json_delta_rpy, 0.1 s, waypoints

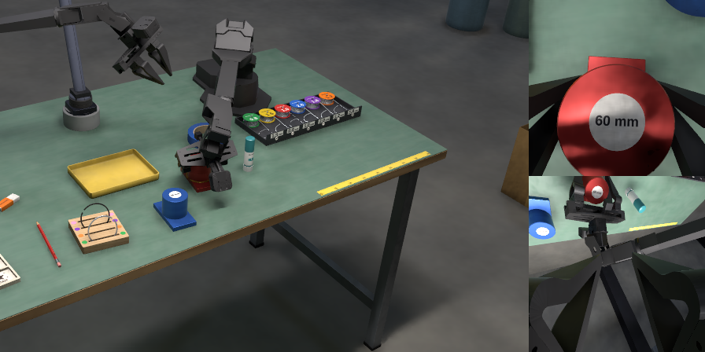R 346 77 282, 46 54 -70, -39 84 39, 30. L 380 156 23, -57 7 -82, 11 99 1, 66. Camera 1845 -703 1089, -68 50 -54, 55 83 8

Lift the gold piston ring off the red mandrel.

{"right": {"position": {"x": 0.4, "y": -0.2, "z": -0.8}, "rotation": {"roll": -0.2, "pitch": 0.3, "yaw": -0.1}}, "left": {"position": {"x": 0.0, "y": 0.1, "z": -2.0}}}
